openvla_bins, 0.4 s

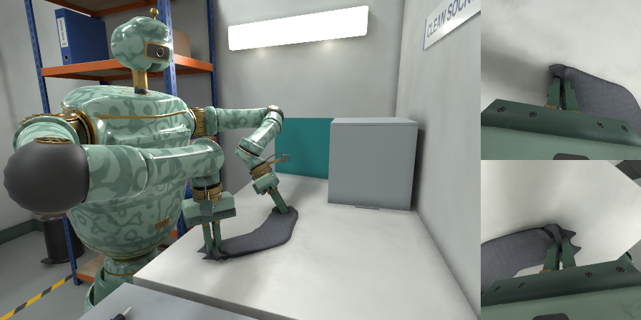R -62 202 625, 9 97 22, -94 16 -31, 7. L 133 150 830, 51 86 -5, -25 9 -96, 6. Base. Camera 1137, -3 -98 -20

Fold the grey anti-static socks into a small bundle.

141 103 129 126 125 133 18 128 125 126 122 128 129 13 128 128 128
